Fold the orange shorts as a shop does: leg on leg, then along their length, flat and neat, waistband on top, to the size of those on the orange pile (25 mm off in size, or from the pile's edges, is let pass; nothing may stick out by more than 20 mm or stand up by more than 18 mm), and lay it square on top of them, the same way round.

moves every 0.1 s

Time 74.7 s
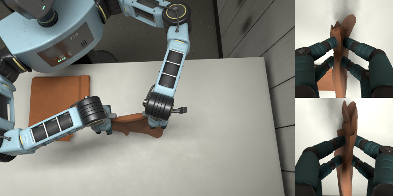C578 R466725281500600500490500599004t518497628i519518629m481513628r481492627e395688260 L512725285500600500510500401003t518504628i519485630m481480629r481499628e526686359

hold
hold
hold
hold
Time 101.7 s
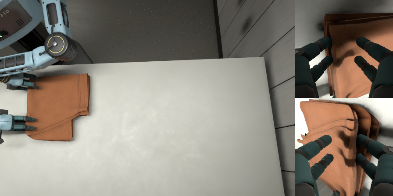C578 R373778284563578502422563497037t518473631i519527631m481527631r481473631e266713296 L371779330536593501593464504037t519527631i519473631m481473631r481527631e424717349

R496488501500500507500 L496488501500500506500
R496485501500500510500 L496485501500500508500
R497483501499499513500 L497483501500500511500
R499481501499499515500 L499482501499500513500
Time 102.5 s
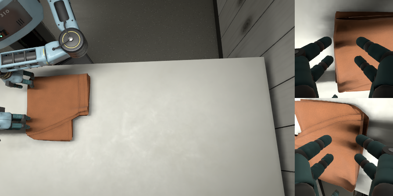C578 R371768284537593502407537496037t518473631i519526631m481527631r481473631e273711290 L369769330510600500599490504037t519527631i519473631m481474631r481527631e435717353

R501490501500500511500 L501491501500500509500
R500494501
hold
L500499502
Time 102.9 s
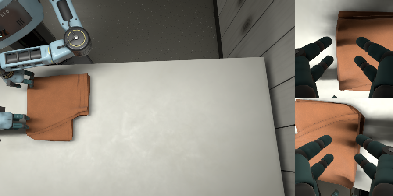C578 R371766284530595502405530496037t518473631i519526631m481527631r481473631e278711287 L369768330504600500600496504037t519527631i519473631m481474631r481527631e439717355

R500499502
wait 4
R501500501
L501499502
hold
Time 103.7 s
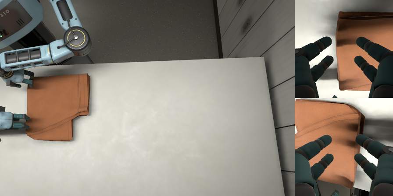C578 R371766284530595502405530496037t518473631i519526631m481527631r481473631e278711287 L369768330504600500600496504037t519527631i519473631m481474631r481527631e439717355

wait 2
L500500501
hold
R501501501500500501500t500505500i500495500m500495500r500505500 L500502502t500495500i500505500m500505500r500495500
R501505501499500503500 L500505503
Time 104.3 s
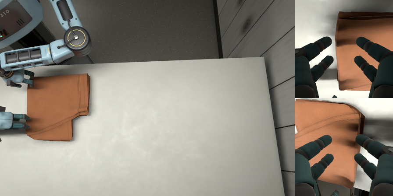C578 R371766284530595502405530496035t518474631i519526631m481526631r481474631e278711287 L369768330504600500600496504036t519526631i519474631m481474631r481526631e439718355

R501509500499500506500t500505500i500495500m500495500r500505500 L500508504500501501500t500495500m500505500r500495500
R501512499499500508500t500505500i500495500m500495500r500505500 L500511504t500495500i500505500m500505500r500495500
R502514498500500509500t500505500i500495500m500495500r500505500 L500514504500501502500t500495500i500505500m500505500r500495500
R502516497500501510500t500505500i500495500m500495500r500505500 L500516504500501501500t500495500m500505500r500495500
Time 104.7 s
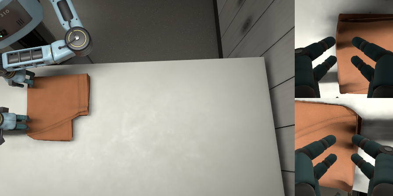C578 R371769284524597501403524495024t518480631i519520631m481520631r481479631e282712284 L369770331503600500600497503025t519520631i519479631m481480631r481521631e440719356

R502518498499501510500t500505500i500495500m500495500r500505500 L500517505500501501500t500495500i500505500m500505500r500495500
R502518498499500511500t500505500i500495500m500495500r500505500 L499517505500502501500t500495500i500504500m500505500r500495500
R502518498499500511500t500505500i500495500m500495500r500505500 L500517505499502502500t500495500i500504500m500505500r500495500
R502517498499500510500t500505500i500495500m500495500r500505500 L500516505t500495500i500504500m500505500r500495500
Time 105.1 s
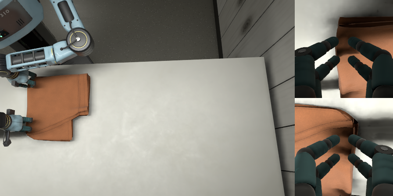C578 R371776282511599501401511496010t518487631i519514631m481514631r481486631e290715281 L369777332502600500600498502012t519513631i519485631m481486631r481514631e440722357

R502515498499500509500t500501499i500498499m500498499r500501499 L500514505i500504500m500504500r500495500
R501513498499500508500t500507497i500490496m500489496r500510496 L499512505500501501500i500504500
R501510499499500506500t500501500i500498500m500498500r500502500 L499509504t500495498i500507497m500508497r500493497
Rt500505498i500492497m500492497r500508497 Lt500490495i500515493m500515493r500485493
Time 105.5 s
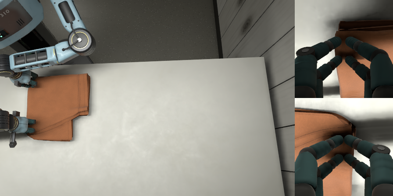C578 R372781281502600500400502496000t518492630i519508629m481508630r481491629e295716280 L369781333500600500600500501005t519510631i519488631m481490631r481510631e441724357

Rt500509496i500485493m500485493r500514493 Lt500488495i500516492m500517492r500484492
Rt500508496i500488494m500488494r500512494 Lt500493497i500510496m500511495r500489495
Rt500506498i500491496m500491496r500509496 Lt500495498i500507497m500509496r500492496
Rt500505498i500493496m500492496r500508497 Lt500497499i500506498m500507497r500493497
Ri500493497m500493497r500507498 Lt500499500i500503499m500504499r500496499
R500501501t500504498i500494497m500494497r500506497 L500501501i500502499m500503499r500497499
R500503501t500503499i500495498m500495498r500505498 L500503501t500499500i500501500m500502499r500498499
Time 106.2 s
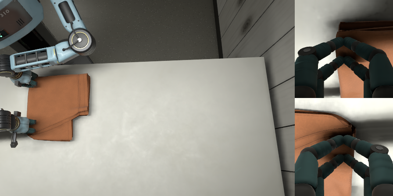C578 R372782281500600499400500496000t518494629i519506629m481506629r481494629e296717280 L369782334500600500600500500000t519506630i519493629m481494629r481507630e441724358

R500504501i500496498m500496498r500504498 Lt500500501i500500501m500501500r500499500
R500505501t500502500i500496499 Li500499500m500500501r500499500
R500505501i500497499m500497499r500503499 L501502501i500499501m500499501r500500501
R500505501i500498499r500502499 L501503501
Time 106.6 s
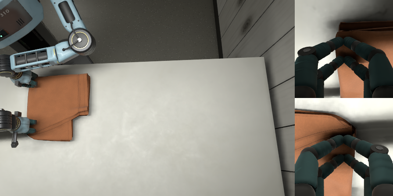C578 R372783281500600499400500496000t518493630i519506629m481506629r481494629e296717280 L369782334500600500600500500000t519506631i519492630m481494630r481507630e441724358

R500505501t500501500i500498500m500498500r500501500
Ri500499500m500499500r500500501 L500503501
Rt500499500i500500501m500500501r500499501
Ri500501500m500501500r500498501 L500503500t500501500
Rt500499501i500501501m500501501 L501504500i500499501
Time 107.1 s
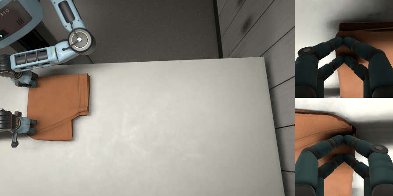C578 R372784281500600499400500496000t518493630i519506630m481506630r481494629e296717280 L368782334500600500600500500000t519506631i519491630m481494630r481507631e441725358

Ri500502501 Lm500499501
Ri500501501 Lr500501500
Rm500501501
hold
Ri500501501r500497502
hold
Rm500502501
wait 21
L500502500
R500500501 L500497500t500502501i500498501m500498501
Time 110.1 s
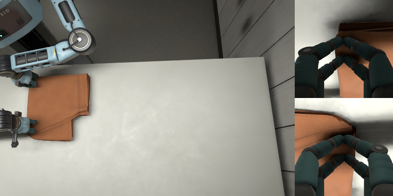C578 R372783281500600499400500496000t518493630i519506630m481507630r481494629e296717280 L369783334500600500600500500000t519506630i519491630m481493630r481507630e441725358

R500496501 L501492501t500505501i500496501m500495501r500504501
R500493501 L501489501t500508501i500494501m500492501r500507501
R500491502i500501500 L502487501t500508500i500494500m500492500r500508500
R500490504 L506487502m500494500r500506500
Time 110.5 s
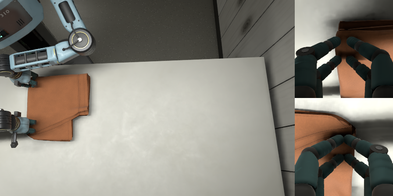C578 R372782281500600500400500496000t518492631i519508631m481508631r481492630e296717280 L369780333500600500600500500010t519513631i519487631m481487631r481513631e441724357

R500490506 L511487502m500497500r500503500
R500491509 L519488502
R499492512t500498500i500502500m500502500r500499500 L526490502
R499493515 L532492503500499500500
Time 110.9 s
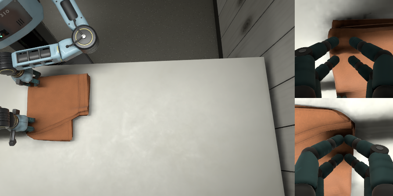C578 R372779283500600499400500496000t518492631i519508631m481509631r481491631e296716280 L374776334500600500600500500015t519516631i519485631m481485631r481516631e446721360

R499495512 L525494503
hold
R500499503 L505499501
hold
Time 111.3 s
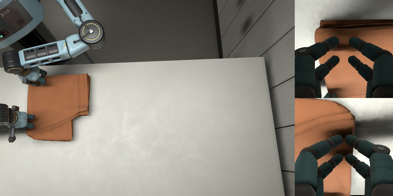C578 R371778286500600499400500496003t518491631i519510631m481510631r481490631e295716280 L380774334499600500600501501015t519516631i519485631m481485631r481516631e451720363

hold
hold
hold
R500501501 L500501501
R500503501 L500503501
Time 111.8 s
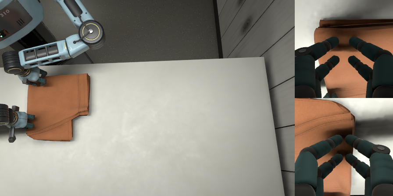C578 R371778286500600499400500496003t518491631i519510631m481510631r481490631e296716280 L380774334500600500600500501015t519516631i519485631m481485631r481516631e451720363

R500505501 L500505501
R500506502 L500505502
R500506502 L500505502
R500505501 L500505502
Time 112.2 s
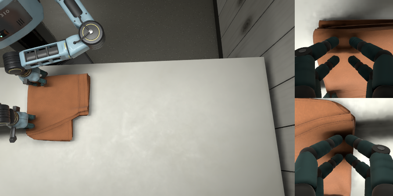C578 R371780286500600500400500496003t518491631i519510631m481510631r481490631e296717280 L380776334500600500600500501015t519516631i519485631m481485631r481516631e451721363

R500505501 L500505501
R500505501 L500505501
R501505501 L500505501
R501505501 L500505501
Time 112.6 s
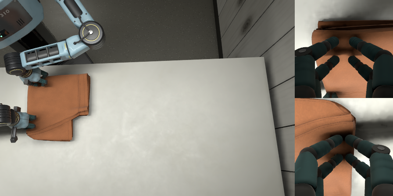C578 R371782286500600499400500496003t518491631i519510631m481510631r481491631e296717280 L380778334500600500600500501015t519516631i519485631m481485631r481516631e451722364

R500505501 L500505501
R500505501 L500505501
R500505501 L500505501
R500505501r500499501 L500504501
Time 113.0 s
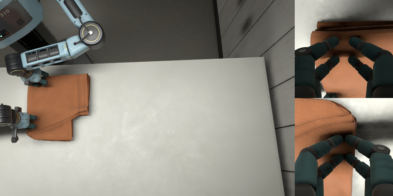C578 R371783286500600499400500496003t518491631i519510631m481510631r481491630e296718280 L380779334500600500600500501015t519516631i519485631m481485631r481516631e451723364

L501503501
Rt500498501m500500501
Ri500500501r500498502
Rr500497502 L500500501
hold
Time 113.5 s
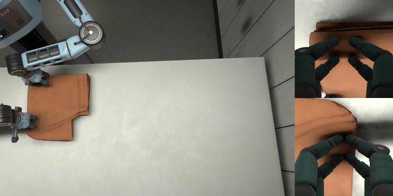C578 R371783286500600499400500496002t518491631i519509631m481510631r481492631e296718280 L380781334500600500600500501015t519516631i519485631m481485631r481516631e451723364

Rt500495501i500503500m500502500r500494501
R500501501t500492501i500506500m500506500r500491501 L500496501
R500497501t500491501i500507500m500507500r500490501 L500492501
R500493501i500507501r500490502 L501488501
R500490502t501494501m500506501r500491502 L502487501
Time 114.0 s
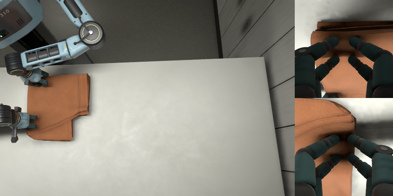C578 R371782286500600499400500496014t518484631i519515631m481515631r481486631e296718280 L380779334500600500600500501015t519516631i519485631m481485631r481516631e451722364

R500489504i500501500m500501500 L507488502
R500489507t500501499i500496498m500497499r500501499 L513489502
R500490510t500508497i500489496m500489496r500512496 L521490502
R500491513t499514494i500481492m500481492r500522491 L529491503500499500500
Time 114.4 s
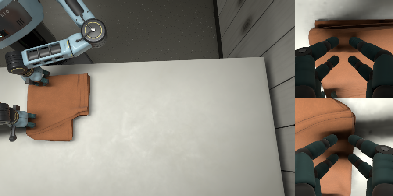C578 R371779287500600499400500496013t519484631i519513630m481513630r481484631e296717280 L384775334500600500600500501015t519516631i519485631m481485631r481516631e454720366

R500493516t500500501i500502501m500501501r500501500 L535493503
R500494518t500497502i500507503 L540495504
R500495520 L544496504
R500496521r500496502 L547497504500499500500
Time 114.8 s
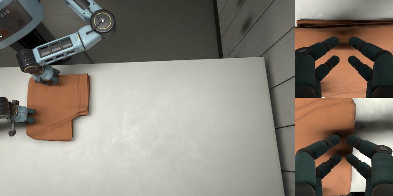C578 R371777293500600499400500496010t519486631i519512630m481512631r481487630e296716280 L396773335499600500600501502015t519516631i519485631m481485631r481516631e462719374

R500498522 L548499504
R500499521 L548501504
R499501520 L546502504500499499500
R499502519 L544503503
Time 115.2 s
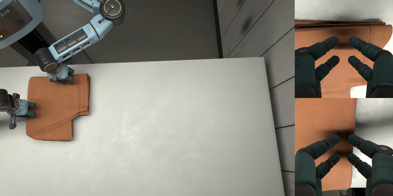C578 R371776299500600499400500496012t519486631i519514631m481514631r481485631e298717279 L412773336499600500600501503015t519516631i519485631m481485631r481516631e470717387

R499503518501500500500 L539505503
R499504516 L534506503
R499505512 L527508503
R499506509 L520509502
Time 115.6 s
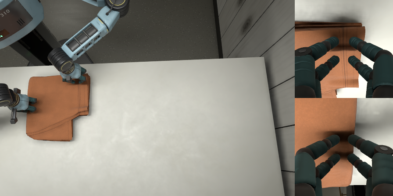C578 R371778305500600500400500496012t519486631i519514631m481514631r481485631e299718279 L424775337499600500600501503015t519516631i519485631m481485631r481516631e474717396

R500507506 L512510501
R500508504 L505511501
R500509502 L501513501
R499510501 L500514501
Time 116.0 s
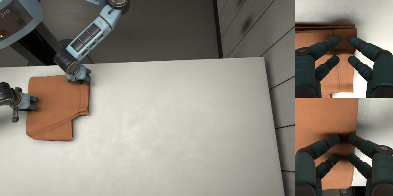C578 R371780306500600500400500496012t519486631i519514631m481514631r481485631e300719279 L427779337500600500600500504015t519516631i519485631m481485631r481516631e474718398

R499509500 L499511501500499500500
hold
hold
Rm500502501
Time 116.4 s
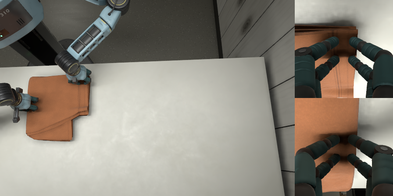C578 R371782306500600500400500496012t519486631i519514631m481514631r481486631e299720279 L427781338500600500600500504015t519516631i519485631m481485631r481516631e474719398

Rt500499501 L500500500
hold
Rr500499500
hold
L499500500
L499500499
hold
Rt499498500
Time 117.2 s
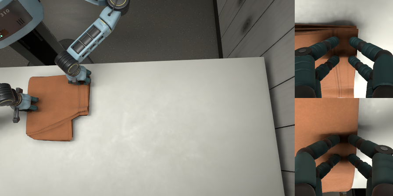C578 R371782306500600500400500496012t518486631i519514631m481514631r481486631e299720279 L427782337500600500600500504015t519516631i519485631m481485631r481516631e474720398

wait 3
R500502501i500501500r500498501
Rt501499501m500501501
hold
hold
R500503500 L500501501
L500503501
L500505501
R500503501t500498500r500497501 L500506500
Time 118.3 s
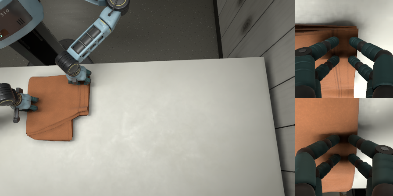C578 R371782306500600500400500496013t519486631i519515631m481515631r481486631e300720279 L427782337500600500600500504015t519516631i519485631m481485631r481516631e474720398

R500504501 L500506500
L500505500
Rm500500501 L500504501
R500503500 L500504501i500499501
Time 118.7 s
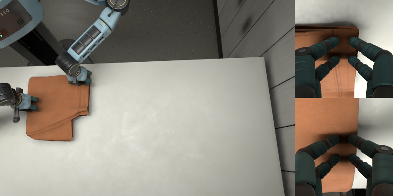C578 R371782306500600500400500496013t519485631i519515631m481515631r481486631e300720279 L427783337500600500600500504014t519516631i519485630m481485631r481516631e473720398

Ri500500501
R500503500r500497501
Li500498501m500499501
L500504500
R500503500
Ri500500499 Lm500498501
Li500497502
Rm500500499
hold
Lr500500501
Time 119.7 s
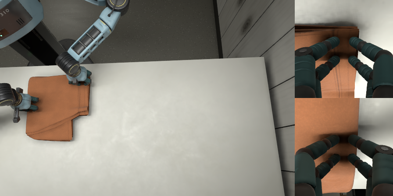C578 R371783306500600500400500496013t519485631i519515631m481515631r481486631e299720279 L427784337499600500600501504014t519516631i519486631m481485631r481516631e473721397

Lt500500501i500496502
Rt499499501 Lt500502501i500493502m500494502r500502501
R500500500 L501501501t500516500i500479501m500480501r500516500
R500495500r500496501 L500497501t500523499i500471500m500473500r500524499
R500491499 L499494501i500470499m500471499r500523498
R500489498 L498491501t500507499i500476498m500477498r500509499
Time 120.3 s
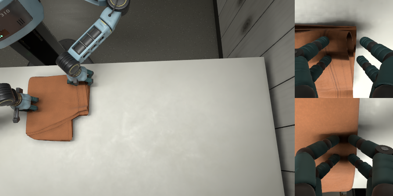C578 R371781306500600500400500496013t518485631i519515631m481515631r481484631e299720279 L428783337499600500600501504055t519536631i519464631m481465631r481535631e474720398

R504488495r500498501 L497489501t500499500m500486498r500501500
R509488491t501500500r500501500 L496489501i500502500m500503500r500497500
R517489488r500503499 L493490500i500511501m500510501r500497500
R524490486 L490491500t500499500i500512501m500512501r500498500
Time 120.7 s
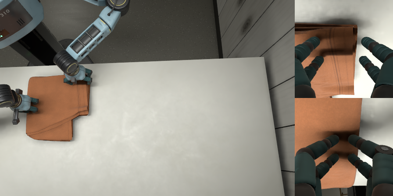C578 R373778303500600500400500496013t518485632i519515631m481515631r481483632e301719279 L426779337500600500600500504061t519535631i519457630m481458630r481535631e474719397

R531492486t500501499 L487492500i500509500
R537492486r500501500 L485493501i500505500
R542493487 L483494501
R546494488499500500500 L481495500
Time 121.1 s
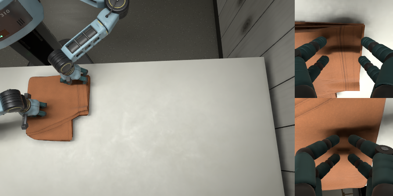C578 R385775298500600500400500496012t519486631i519515631m481515631r481485631e312718278 L422777337500600500600500504053t519534631i519465631m481465631r481534631e473719394

R549496489 L480496500
R551497491 L479497500
R551498493 L478498500
R551499495 L478498500
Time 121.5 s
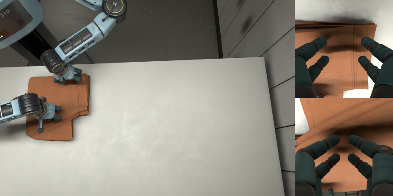C578 R402774295499600500400499496012t518486631i519515631m481515631r481485631e327718279 L415776336500600500600500504052t519534631i519466631m481466631r481534631e471719389

R550500497 L479499500
R548501499 L480500500
R544503502 L481502500500500500500
R540504504 L482503500
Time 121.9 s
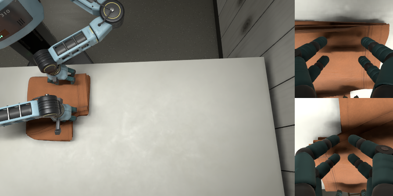C578 R418774294499600500400499496012t518486631i519515631m481515631r481485631e343718284 L409776336500600500600500505052t519534631i519466631m481466631r481534631e468720384

R534505506 L485504500
R528506507 L487504500
R520507508 L491505500
R513508509 L494506500
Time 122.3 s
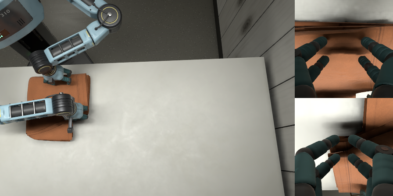C578 R428777296499600500400499496012t518486631i519515631m481515631r481485631e352719290 L404777336500600500600500504052t519534631i519466631m481466631r481534631e466722380

R506509507 L496507501
R502510505500500500500 L497507501
R500511502 L498508501
R499512501 L499509500
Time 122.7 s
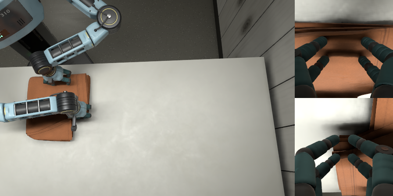C578 R430780298499600500400499496012t518486631i519515631m481515631r481485631e354720291 L403780336500600500600500504052t519534631i519466631m481466631r481534631e465723380

R499510501 L500508500
hold
hold
L499500501500500499500
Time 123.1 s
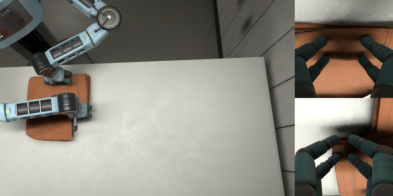C578 R430782298499600500400499496012t518486631i519515631m481515631r481485631e354721292 L403782336500600500600500504052t519534631i519466631m481466631r481534631e465724380

hold
hold
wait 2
R498499500
hold
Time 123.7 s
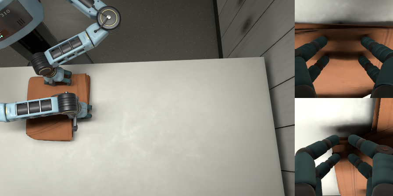C578 R430782298499600500400499496012t518486631i519515631m481515631r481485631e354721292 L403782336501600500600499504052t519534631i519466631m481466631r481534631e465724380

hold
hold
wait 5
R499501500
R499502500 L499502501
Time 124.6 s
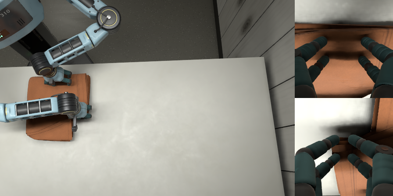C578 R430783298499600500400499496012t518486631i519515631m481514631r481485631e354721292 L403782336501600500600499504052t519534631i519466631m481466631r481534631e465724380

R499503500
R499504501 L499503501m500501501
R499504501 L500503500
R499504501
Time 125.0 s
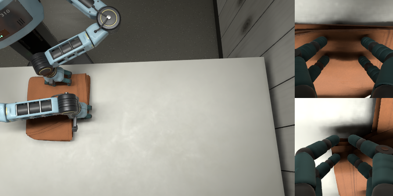C578 R430783298499600500400499496012t518486631i519515631m481514630r481485631e354722292 L403783336501600500600499504052t519534631i519466631m481466631r481534631e465724380

hold
Rm500501501
R499503501 L500502501m500501500
R499504501 L500503501
hold
R499503500
Rm500502502
Li500500501m500501500r500500501
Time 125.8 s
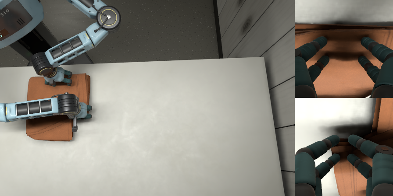C578 R430784298499600500400499496012t518486631i519515631m481514631r481485631e354722292 L403783336500600500600500504052t519534631i519466631m481466631r481534631e465724380

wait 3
R499501501t500491500i500509500m500512501r500491500 L499500501t500508500i500491500m500492500r500509500
R499497501t500479500i500520500m500527500r500476499 L499497501t500514500i500482499m500483499r500518499
R499492501t500469500i500531500m500544497r500460497 L499491501t500513500i500480498m500481499r500521499
R498487500t500474500i500527500m500548495r500460496 L500486501i500487499m500481499r500518498
